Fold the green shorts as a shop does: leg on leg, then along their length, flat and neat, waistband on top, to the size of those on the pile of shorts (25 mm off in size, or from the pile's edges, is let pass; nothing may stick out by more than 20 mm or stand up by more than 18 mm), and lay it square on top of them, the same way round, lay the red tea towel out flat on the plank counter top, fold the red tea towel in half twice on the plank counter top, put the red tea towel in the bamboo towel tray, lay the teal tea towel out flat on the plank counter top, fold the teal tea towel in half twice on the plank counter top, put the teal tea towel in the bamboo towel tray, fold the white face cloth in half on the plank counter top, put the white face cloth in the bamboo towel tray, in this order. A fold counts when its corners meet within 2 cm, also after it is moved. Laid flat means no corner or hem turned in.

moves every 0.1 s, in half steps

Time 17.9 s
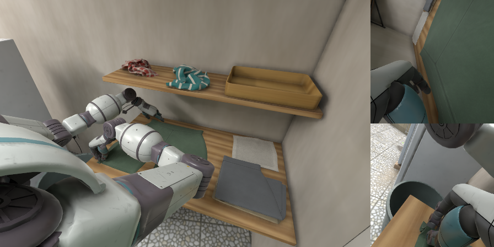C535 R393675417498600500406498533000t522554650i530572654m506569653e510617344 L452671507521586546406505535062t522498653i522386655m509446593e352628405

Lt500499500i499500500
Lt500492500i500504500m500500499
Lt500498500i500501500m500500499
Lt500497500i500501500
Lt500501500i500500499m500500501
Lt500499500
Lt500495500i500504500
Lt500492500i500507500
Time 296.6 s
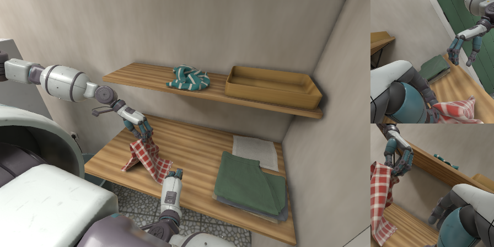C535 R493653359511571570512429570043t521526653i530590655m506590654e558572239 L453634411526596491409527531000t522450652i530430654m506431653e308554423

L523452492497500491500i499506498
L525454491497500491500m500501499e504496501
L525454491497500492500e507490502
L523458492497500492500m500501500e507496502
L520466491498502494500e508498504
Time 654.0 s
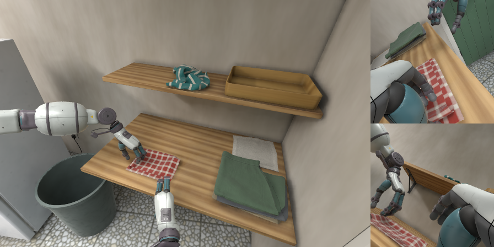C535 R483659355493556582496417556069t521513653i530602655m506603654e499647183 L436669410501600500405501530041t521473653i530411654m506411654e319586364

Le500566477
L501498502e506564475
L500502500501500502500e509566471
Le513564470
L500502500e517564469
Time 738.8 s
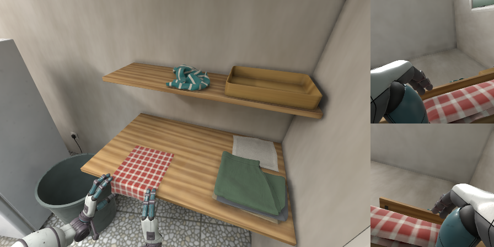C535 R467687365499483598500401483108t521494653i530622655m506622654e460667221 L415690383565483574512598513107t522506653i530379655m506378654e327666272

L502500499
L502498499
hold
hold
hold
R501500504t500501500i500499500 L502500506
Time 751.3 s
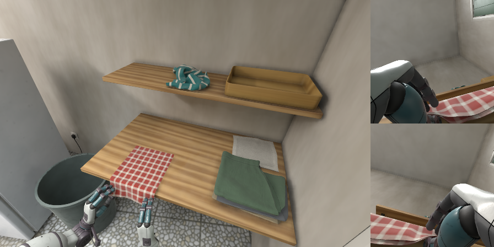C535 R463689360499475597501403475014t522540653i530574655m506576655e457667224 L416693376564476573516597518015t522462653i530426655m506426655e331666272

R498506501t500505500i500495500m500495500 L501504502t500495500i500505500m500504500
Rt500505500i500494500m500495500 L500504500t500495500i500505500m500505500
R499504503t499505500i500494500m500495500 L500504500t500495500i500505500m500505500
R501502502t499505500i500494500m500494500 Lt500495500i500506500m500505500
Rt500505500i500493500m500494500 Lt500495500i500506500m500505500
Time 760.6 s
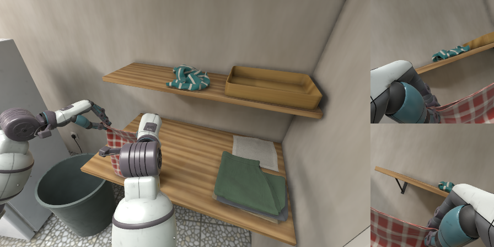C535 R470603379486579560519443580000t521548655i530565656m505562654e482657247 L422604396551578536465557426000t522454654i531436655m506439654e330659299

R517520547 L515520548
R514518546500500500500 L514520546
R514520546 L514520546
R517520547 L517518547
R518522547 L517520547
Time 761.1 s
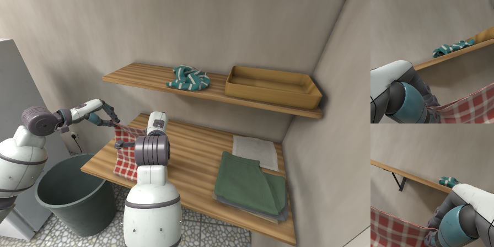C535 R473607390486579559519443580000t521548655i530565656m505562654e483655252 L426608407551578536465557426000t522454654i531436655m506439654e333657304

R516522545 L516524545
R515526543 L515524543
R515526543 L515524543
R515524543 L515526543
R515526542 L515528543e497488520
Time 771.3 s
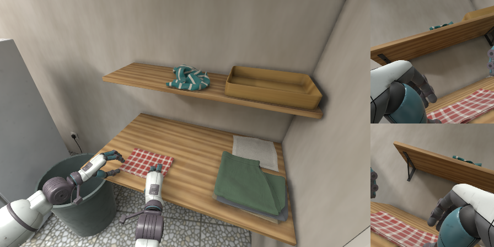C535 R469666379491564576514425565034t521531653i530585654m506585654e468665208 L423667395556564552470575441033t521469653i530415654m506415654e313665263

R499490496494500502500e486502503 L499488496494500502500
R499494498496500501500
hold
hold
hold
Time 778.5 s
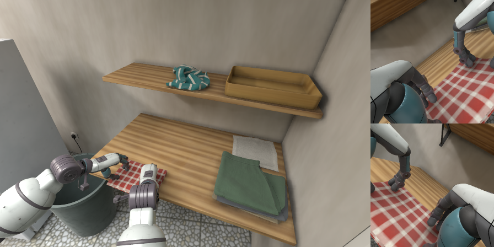C535 R465672377500594534499466594035t522530653i530585654m506586654e476663225 L426673390523594526438534429035t521470653i530415654m506415654e319663281

R499482496504500501500t500495500i500503500m500502500 L497478497505500496500t500507501i500497500m500497500
R499478490511500500500m500502500 L494476494510500492500
R497480484519500500500t500500499 L491480486515500488500t500499500i500498500m500498500
R495488472525500500500t500499500i500503500m500503500 L485488476519500483500t500499499i500497500m500497500
R494494464530500500500t499500500 L481494469522500479500m500498500
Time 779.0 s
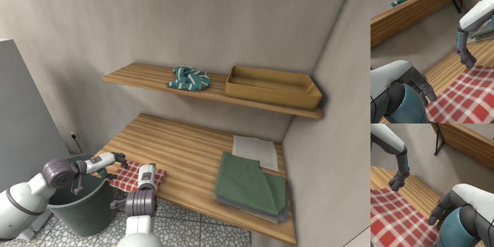C535 R464667375500589546499454589042t522526653i530589654m506589654e475663218 L425668388530589535442546433043t522475654i530411654m506411654e315663274

R493500456532500501500t500497500i500504500m500505500 L478500461524500479500t500503499i500496500m500496500
R492502454534500501500t500499500i500502500m500502500 L477502459526500478500t500501500i500498500m500498500
R492506454534500501500t500496500i500504500m500504500 L478506461526502478500t500504500i500496500m500496500
R494510458534500501500t500499500i500501500m500501500 L480508462524502479500t500502500i500498500m500498500
R492518460532500501500t500496500i500504500m500504500 L482516462524500479500t500504500i500496500m500496500
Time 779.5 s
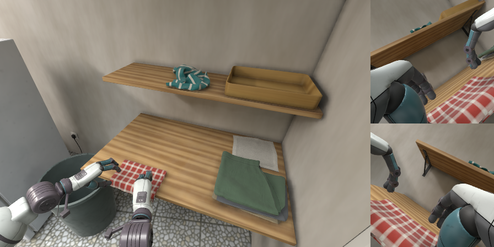C535 R462666364499572569499431572051t521522653i530594654m506594655e470663196 L420668379546572552453569446051t521478653i530406654m506406654e304662255

R491524461532500501500t500499500i500501500m500501500 L485524463524500479500t500502500i500499500m500499500
R489530463534500501500t500495500i500504500m500504500 L486532467526500478500t500504500i500496500m500496500
R491536469534500501500t500499500i500501500m500501500 L486534471526500478500t500502500i500499500m500499500
R494540477532500501500t500496500i500504500m500504500 L488540479524500479500t500504500i500496500m500496500
R498542484532500500500t500499500i500501500m500501500 L491542486524500479500t500501500i500499500m500499500
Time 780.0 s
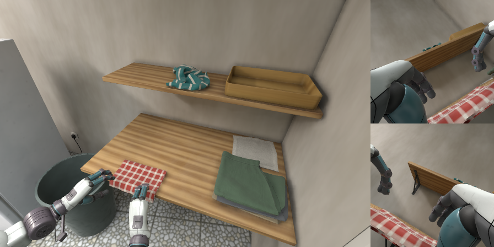C535 R460672357498551586499414551057t521519653i530597654m506597655e466661184 L417673372556551565466586461058t521481653i530403654m506403654e300660244

R500546489532500500500t500496500i500504500m500503500 L494546494524500479500t500503500i500497500m500497500
R502544493532500501500t501499500i500501500m500501500 L494546496524500479500t500501500i500499500m500499500
R501536497530500500500t501497500i500503500m500503500 L496536501523500481500t500503500i500497500m500497500
R503528503525500500500t500499500i500501500m500501500 L498526507519500483500t500501500i500499500m500499500
R506516511520500502500t500497500i500502500m500502500 L500516511514502487500t500502500i500498500m500498500
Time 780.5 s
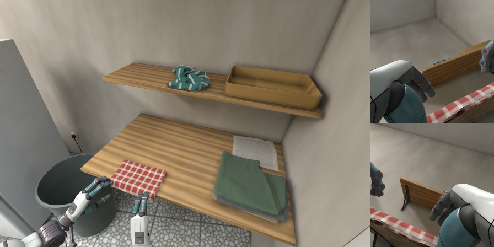C535 R460681355498524597499403524065t521516653i530601654m506601655e464663189 L415682371564523574485597483065t521485653i530399654m506399654e304662248

R506512511513500502500t500498500 L502512512509502490500
L501506508505500496500
R501502502502500499500
hold
hold
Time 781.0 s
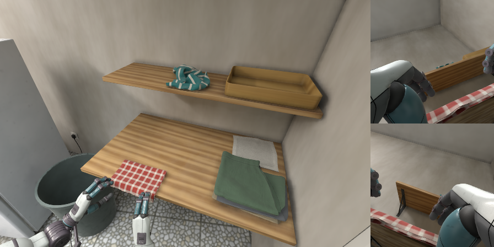C535 R461682357498517599500401517068t521514653i530602654m506602655e464664193 L416683373565517574489599487067t521486653i530398654m506398654e307663251

L500500500
hold
hold
R500502500
hold
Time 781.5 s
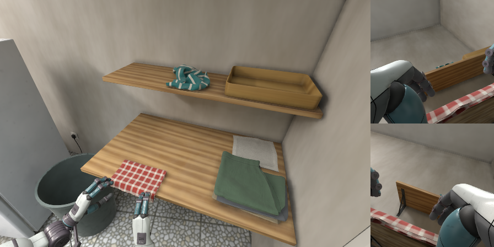C535 R461682357498517598500402517068t521514653i530602654m506602655e464664193 L416683373565517574489599487067t521486653i530398654m506398654e307663251

hold
hold
R501500504 L501500504
R503500509 L503500509
R505500515 L505500515
R507500519 L507500519
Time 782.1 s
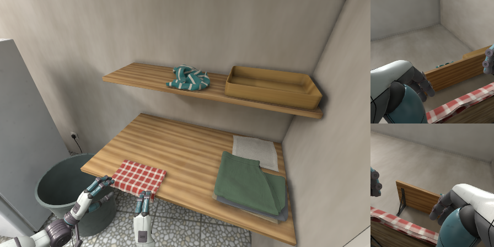C535 R462682359498517598500401517068t521514653i530602654m506602655e464664195 L416683375565517574489599487067t521486653i530398654m506398654e308663252

R508500523 L508500523
R509500525 L509500525
R509500526 L509500525
R509500526 L509500526
R509500525 L509500526
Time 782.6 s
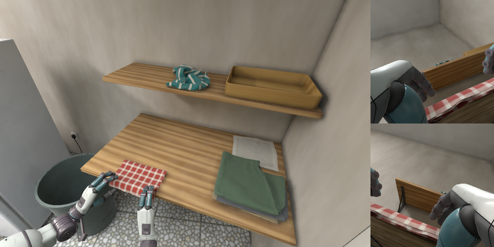C535 R464682365498517598500401517068t521514653i530602654m506602655e465665201 L419683381565517574489599487067t521486653i530398654m506398654e310664258

R509500525 L509498525
R507492519 L507492519
R503486509 L504484511
R502478499 L500480500
R500476494 L495478493
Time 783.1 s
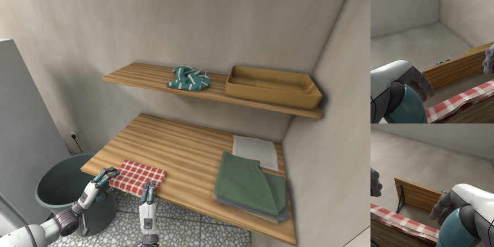C535 R465680369498517598500402517068t521514653i530602654m506602655e466665204 L420681385565517574489599487067t521486653i530398654m506398654e312664261

R495478487498500501500 L495478487498500501500
R492480484 L494480483
R495480485496500499500 L497478484497500503500
R497474491496500499500 L496476489497500503500
R498476494496500499500 L498474494497500503500
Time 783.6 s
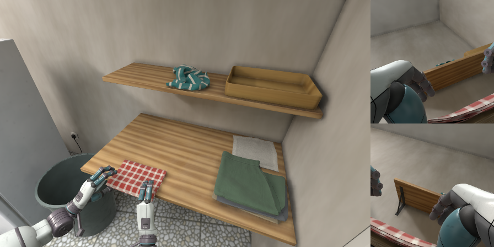C535 R464673365498521598500402521068t521514653i530602654m506602655e466664198 L419674381564520574487598485068t521487653i530398654m506398654e308663256

R499480498496500499500 L499478498
R501482502 L503482501498500501500
R501486502 L501488502498500501500
R500494500 L500494500
hold
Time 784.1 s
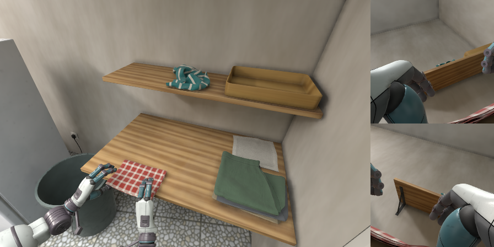C535 R464670365498522597499403522068t521514653i530602654m506602655e467664197 L419671381564522573486598483068t521487653i530398654m506398654e306663255

hold
hold
R500502500t500502500i499498500m500498500 L500502500t500497500i500502500m500502500
R500504500t500504500m500499500 L500504500t501496500m500501500
R500504500t501512499i500493500m500496499 L499506498t501488500i500507500m500503500
R499504498t500502500i500498500m500497500 Lt500497500i500503500
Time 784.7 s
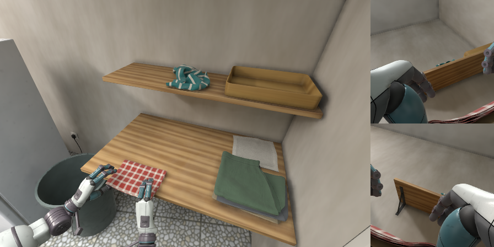C535 R464671365498522598499402522060t522519653i530599654m506600654e467664197 L419672381564522573486598483061t522481653i530401654m506399654e307663255

R499506498t500502500i500496500m500495500 L499504498t500497500i500504500m500505500
R499506498t499502500i500496500m500496500 L500504500t500498500i500504500m500505500
R502504499i500495500m500495500 L500506500i500505500m500505500
R501504497t500504500i500495500m500495500 L498504501t500497500i500504500m500505500
R501506497t500503500i500496500m500495500 L497504499t500497500i500504500m500505500
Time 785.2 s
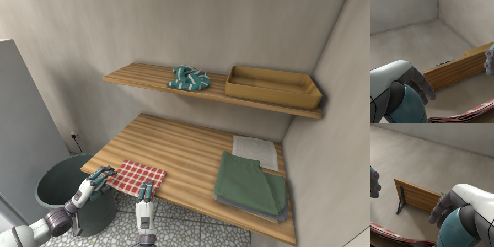C535 R464672365498522598499402522049t521523653i530592654m506593654e467664197 L418673381564522573486598483049t522477653i530408654m506407654e307663255

R499506498t500503500i500495500m500495500 L499506498t500497500i500504500m500505500
R500504500t500503500i500496500m500496500 L499506498t500497500i500504500m500505500
R500504500t500504500i500496500m500495500 L499504498t499496500i500504500m500505500
R499504498t500504500i500496500m500496500 L497504499i500504500m500504500
R499504498t500504500i500496500m500496500 L499506498t500496500i500504500m500504500
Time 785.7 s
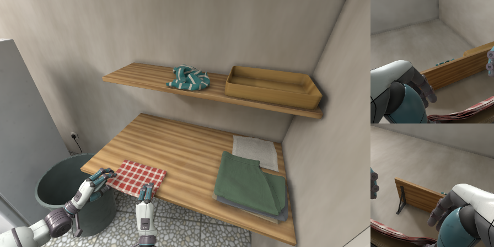C535 R464673364498522598499402522036t522528653i530585655m506585654e467664196 L418674380564522573486598483036t521472653i530415654m506415654e307663255

R499504498t500504500i500496500m500496500 L500506500t500496500i500504500m500504500
R500504500t500504500i500496500m500496500 L500504500t500496500i500504500m500505500
R499506498t500504500i500496500m500496500 L500504500t500496500i500504500m500504500
Rt500504500i500495500m500496500 L499504498t500496500i500504500m500504500
R499506498t500504500m500496500 L499504498t500496500i500504500m500504500
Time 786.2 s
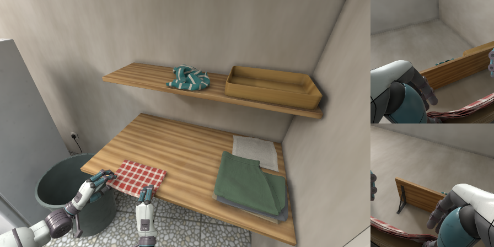C535 R464675364498522598499402522024t522534653i530578655m506578654e466664196 L418675380564522573486598483024t521466653i530421654m506422655e307663255

Rt500504500i500496500m500495500 L497504499t500496500i500504500m500504500
R501506497t500505500i500496500m500496500 L497506499t500495500i500504500m500504500
Rt499505500i500495500m500496500 L499506498t500495500i500504500m500504500
R499506498t499505500i500496500m500496500 L500506500t500495500i500504500m500504500
R500506500t500505500i500496500m500496500 L500504500t500495500i500504500m500504500
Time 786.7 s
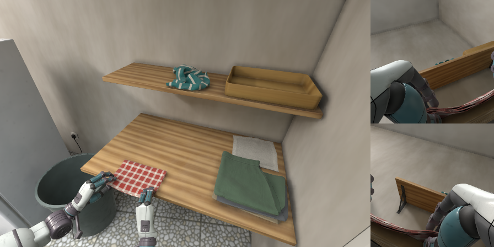C535 R464676364498522598499402522010t521541653i530572655m506572654e466664196 L418677380564522573486598483011t522459653i530428655m506428655e307663255

R500508500t500505500i500495500m500495500 L500506500t500495500i500505500m500505500
R500506500t500505500i500495500m500495500 L499506498t500495500i500505500m500505500
Rt500505500i500494500m500495500 Lt500495500i500505500m500505500
Rt500506500i500494500m500495500 Lt500495500i500505500m500506500
Rt500505500i500493499m500494500 Lt500493499i500506499m500506499
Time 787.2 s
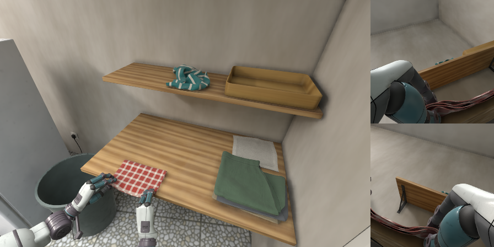C535 R464677364498522598499402522002t521544655i530567656m506566656e466664197 L418678380564522573486598483002t522456654i530432656m506434656e307663254

Rt500508498m500497499 Lt500498499i500508499m500506499
Rt501519494i499486495m501493496 Lt500486496i499509497m501505497
Rt502529490i499481493m501490495 Lt501477492i499514494m501508495
Rt503532489i499480492m501489495 Lt502469489i499517492m501510494
hold
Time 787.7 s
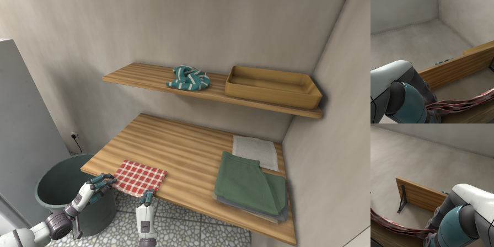C535 R464677364498522598499402522000t522544655i531563655m506565656e466664197 L418678380564522573486598483000t522455654i531435655m506434656e307663254

Li498517493
Rt502531488
hold
hold
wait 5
R500490500496500501500 L500490500498500501500
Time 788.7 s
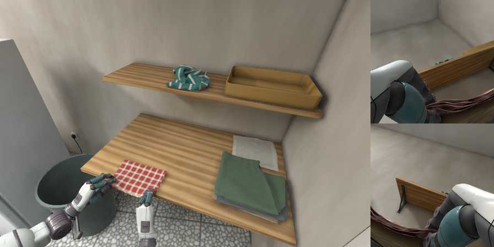C535 R464677364498522597499403522000t522544655i531564655m506565656e466664197 L418678380564522573486598483000t522455654i529434655m506435656e307663254

R498478501494500502500 L500478500496500501500
R498464501494500502500 L503464501495500504500
R499456503492500503500 L503454501493500505500
R501446504491502503500 L503442503491500503500
R501440504489502504500 L503438503489500504500
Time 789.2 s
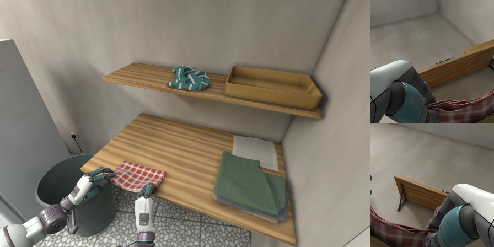C535 R464666364498530596502404530000t522544655i531564655m506564656e466663194 L418667380563529572483596477000t522455654i529434655m506435656e304662253

R502436506489502504500 L506436504489500504500
R503434509489500504500 L508436506489500504500
R505436509489500504500 L509436507489500504500
R506436511488502502500 L510436509489500504500
R506436511488502502500 L509436507489500504500
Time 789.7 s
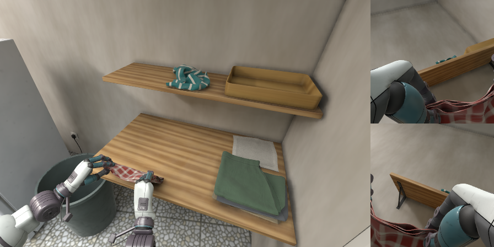C535 R465650366498540592505409540000t522544655i531564655m506564656e466663193 L420651382562539568479592467000t522455654i529434655m506435656e305663253

R506434511491502503500 L507436508489498504500
R506436511491502503500 L507436508491498503500
R508436510491500503500 L511436507491498503500
R510436509492500503500 L511436507492498501500
R510438511492500503500 L509438507492498501500
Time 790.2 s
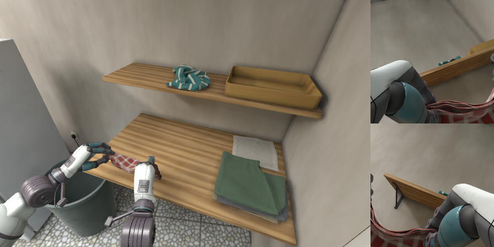C535 R467634369497547588508412547000t522544655i531564655m506564656e466664199 L423635384560546565477588458000t522455654i529434655m506435656e312665255

R510438511492500501500 L509438507492498503500
R512436511492500501500 L509438507492498503500e552510516
R512444511492502503500 L508444506492498503500e551510514
R512452509494502502500 L508450504492498503500e543508519
R508460506494500502500 L505460502494498502500e524504521
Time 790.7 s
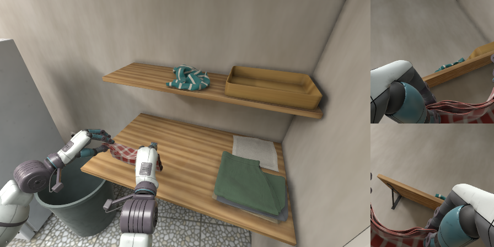C535 R470620371497553585509416553000t522544655i531563655m506564656e468665209 L425620385558552562476584452000t522455654i529434655m506435656e323667259

R506470504 L503472503e511500519
R503484503 L503484501e502498512
Le499500504
hold
hold
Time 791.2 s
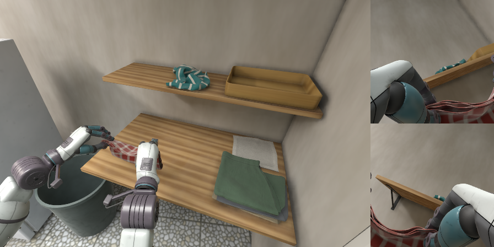C535 R470617372497554584510417554000t522544655i531563655m506564656e470665212 L425618385558553562476584451000t522455654i529434655m506435656e324667262

hold
hold
hold
hold
Le495498504
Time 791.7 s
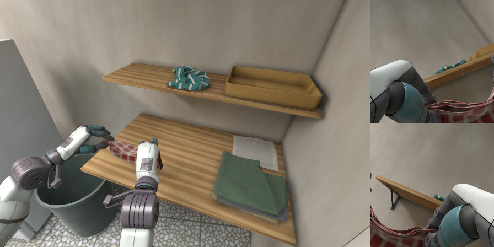C535 R470617372497554584510416554000t522544655i531563655m506564656e470665212 L425617385558553562476584452000t522455654i529434655m506435656e324667262

Le474494517
L501500502e454488531
Le444484539
Le442482541
L499500498498500501500e444480539
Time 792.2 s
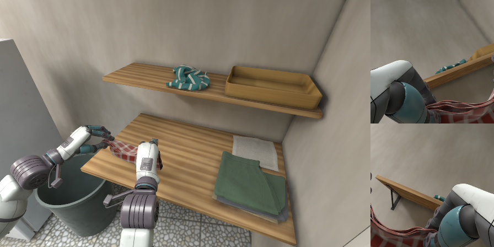C535 R470617372497554584510417554000t522544655i531563655m506564656e470665212 L425618386558553562476584451000t522455654i529434655m506435656e314664269

Le444478541
L500498500e447476542
Le459482534
hold
hold
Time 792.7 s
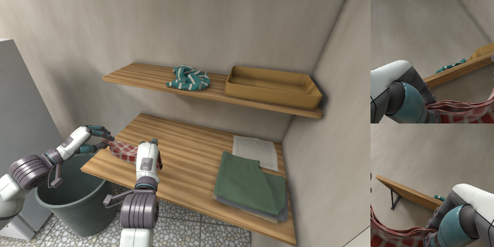C535 R470617372497554584510417554000t522544655i531563655m506564656e470665212 L425618386558553562475584451000t522455654i529434655m506435656e303660277

hold
hold
hold
hold
hold
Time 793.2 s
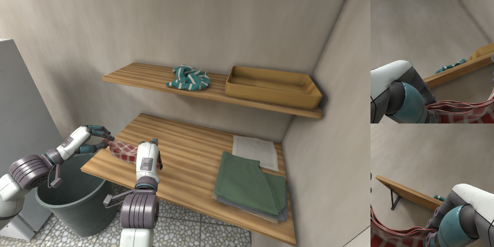C535 R470617372497554584510416554000t522544655i531563655m506564656e470665212 L425618386558553562475584451000t522455654i529434655m506435656e303659277

hold
hold
hold
hold
R500498500 L500498500
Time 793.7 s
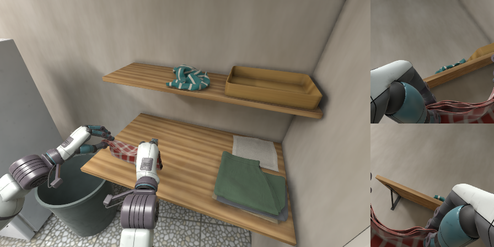C535 R470617372497554584510416554000t522544655i531563655m506564656e470665212 L425618386558553562475584451000t522455654i529434655m506435656e303659277

R503490501497500499500 L503490501
R504478505496502499500 L505478502498498501500e503496520
R507464508496502499500 L506464504496498501500
R510452511496502499500 L508452506494498500500
R513440512493504498500e504498560 L512440509494498500500
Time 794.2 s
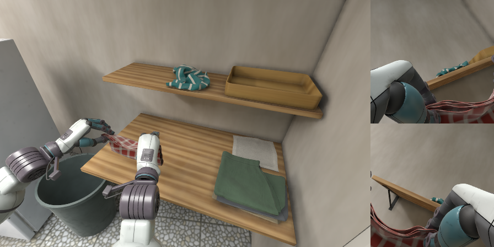C535 R472609374498557582510418557000t522544655i531563655m506564655e472664219 L427609387557555561476582448000t522455654i529434655m506435656e305658284

R513434512493504498500 L513436508494498500500
R512432515493504498500 L512432509494498502500
R513432514493504498500 L512432509494498502500
R513430514493506498500 L513432508494496502500
R515432514491506499500 L513434508492496501500
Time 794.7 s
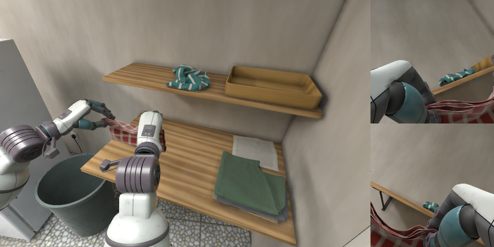C535 R475593377502562579511422561000t522544655i531563655m506564655e475662238 L430594389555559559476579444000t522455654i529434655m506435656e313655300

R515432514491504499500 L513432508492498501500
R513430514493504498500 L513430508494498502500e540472573
R513432514493504498500 L513432508494496502500e544470571
R513432514493504498500 L513432508494496502500
R515432514495502498500 L513432508494496500500
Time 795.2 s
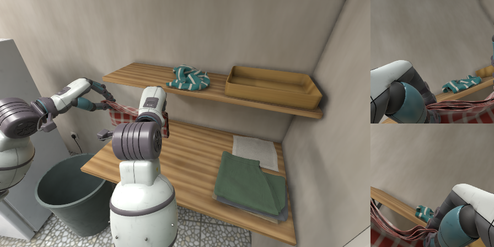C535 R479574381506567574513426566000t522544655i531563655m506564655e482653259 L433574391552563557477575438000t522455654i529434655m506435656e325648317

R515432514495500498500 L515432507
R515432514495500498500 L515432505496498499500
R515430512495502498500 L513432506496496501500
R515432512495502498500 L513432508496496501500
R515432514495500498500 L513432508496496499500
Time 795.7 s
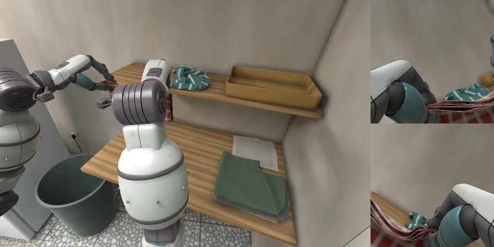C535 R483556384508570571512429569000t522544655i531563655m506563655e491640277 L437557393550566556478573435000t522455654i529434655m506435656e339638332

R515432514495500498500 L513432508494496500500e549446555
R515432514497502497500 L515434507e546444554
R515432514497502497500 L515432505496496501500e535436558
R515434514495500498500 L515434505496496501500e525430559
R515430514495500498500 L515428505496496499500e515418561
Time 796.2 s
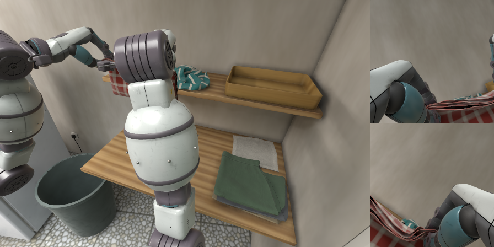C535 R487541387510573568511431572000t522544655i531563655m506563655e498624292 L441541394548568555480570431000t522455654i529434655m506435656e350622347

R515434512495502498500 L515434505496498499500e522426550
R512440511 L513438506496498499500e528436539
R512446511497500499500 L512446504496498501500e517438536
R510458509497500499500 L510458503498498501500e500444532
R508470506 L505468502e492456524
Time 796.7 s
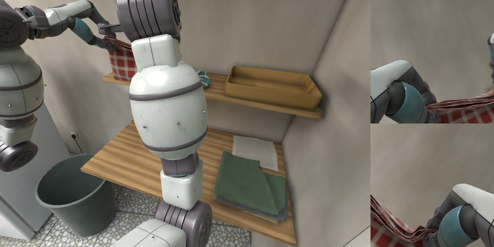C535 R491526390511575565510434575000t522544655i531563655m506563655e502609302 L444526395547570554481567428000t522455654i529434655m506435656e354605358

R503486501 Le494476513
R500492500 L500492500
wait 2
L500500500
hold
B501500500
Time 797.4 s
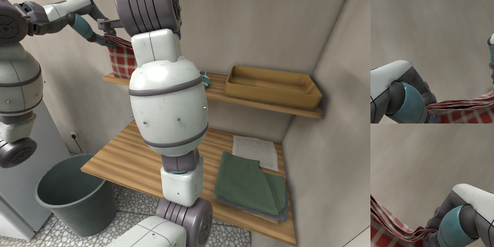C535 R491524390511575565510434574000t522544655i531563655m506563655e502608303 L444525396547570554481567429000t522455654i529434655m506435656e353602359

B506497496
B516492489
L506502504498498501500 B528485481
R514508508498500501500 B539479475
R517510511 B548474469
